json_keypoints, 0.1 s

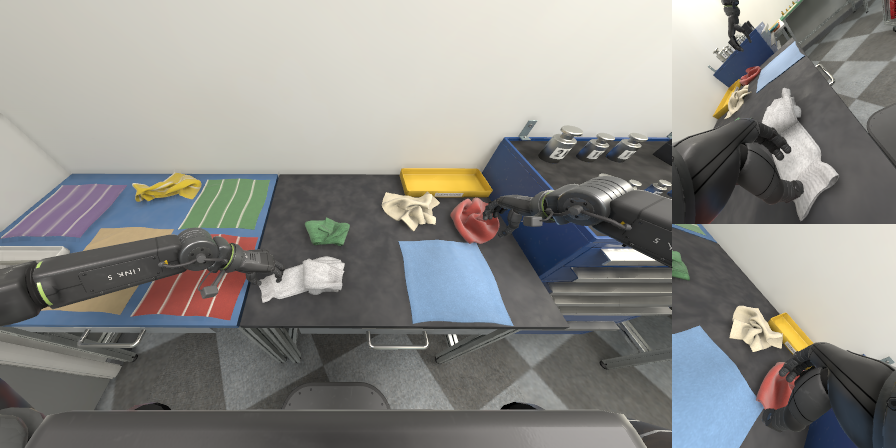R 496 -408 953, 0 0 -100, 98 18 0, 44, tips 13 11 104, 18 67 105, 3 68 105, -11 68 102, -23 70 92. L 395 178 848, 0 -1 -100, -30 95 -1, 35, tips 13 -15 105, 20 -64 106, 5 -63 106, -9 -34 56, -18 -33 50. Base. Head 0 50. Camera 130 -1 1396, 64 0 -77, 0 -100 0
{"right": {"points": [496.0, -408.7, 1072.8, 464.4, -414.2, 952.7, 527.8, -402.7, 952.8], "thumb": [12.5, 10.8, 104.2], "index": [17.5, 67.4, 105.4], "middle": [3.4, 68.1, 105.4], "ring": [-10.6, 68.3, 102.1], "little": [-23.0, 70.1, 91.8]}, "left": {"points": [394.9, 179.2, 967.6, 386.7, 204.8, 847.4, 403.4, 152.0, 847.8], "thumb": [12.5, -15.4, 104.6], "index": [19.9, -63.6, 105.6], "middle": [5.0, -63.2, 105.6], "ring": [-8.7, -33.9, 55.7], "little": [-18.0, -32.7, 49.8]}, "base": [0.0, 0.0, 0.000], "head": [-0.001, 0.874]}

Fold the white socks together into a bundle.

{"right": {"points": [496.1, -408.8, 1072.8, 464.3, -414.4, 952.8, 527.8, -402.9, 952.8], "thumb": [12.7, 10.5, 104.2], "index": [17.5, 67.9, 105.5], "middle": [3.4, 68.0, 105.4], "ring": [-10.6, 69.0, 102.1], "little": [-22.8, 70.6, 91.6]}, "left": {"points": [394.3, 182.9, 961.8, 385.8, 208.7, 841.6, 402.9, 155.6, 842.0], "thumb": [12.6, -15.3, 104.6], "index": [19.5, -63.5, 105.9], "middle": [5.0, -63.3, 105.6], "ring": [-8.7, -33.9, 55.8], "little": [-17.3, -32.8, 49.0]}, "base": [0.2, 0.0, 0.000], "head": [0.001, 0.874]}
